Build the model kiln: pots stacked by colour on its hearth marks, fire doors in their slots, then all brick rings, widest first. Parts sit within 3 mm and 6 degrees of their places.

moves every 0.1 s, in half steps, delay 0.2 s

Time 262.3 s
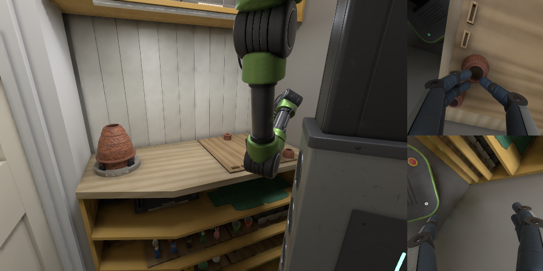C519 R635628393510589545539455580126t500425646i512574647m488574647e639569296 L584587467500600500446500584014t500517645i512485646m488485646e549573390

hold
Lt500505500i500494500m500495500
Lt500513500i500486500m500486500
Lt500521500i500478500m500478500
Lt500526500i500474500m500474500
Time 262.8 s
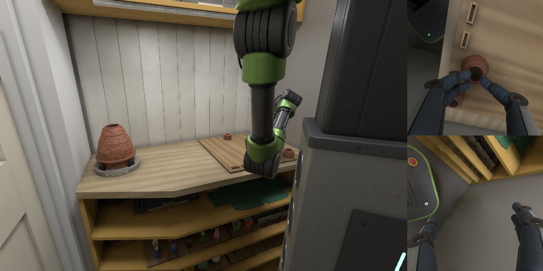C519 R635628393510589545539455580126t500425646i512574647m488574647e639569296 L583587467500600500446500584023t500521645i512481646m488481646e549573390

Lt500519500
Li500488500m500488500
hold
hold
hold
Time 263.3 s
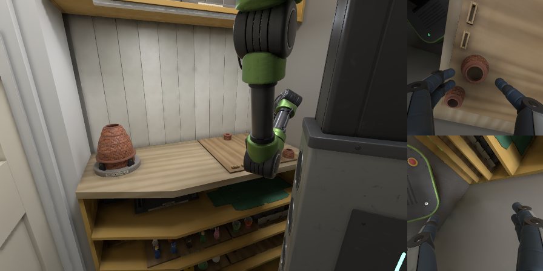C519 R635628393510589545539455580126t500425646i512574647m488574647e639569296 L584587467500600500446500584074t500546645i512455646m488455647e549573390

hold
L498516499
L496534498
L496550498
L497552497
L499544497
L499532497
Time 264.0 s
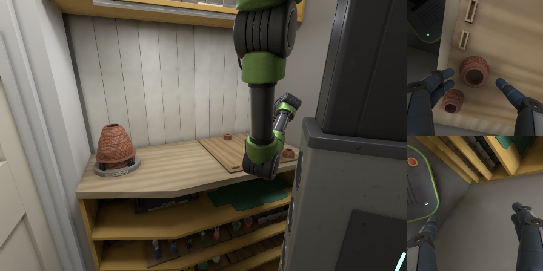C519 R635628393510589545539455580126t500425646i512574647m488574647e639569296 L583593467500600500446500584075t500546645i512455646m488455647e547574387

hold
hold
hold
hold
Lt500495500i500505500m500505500
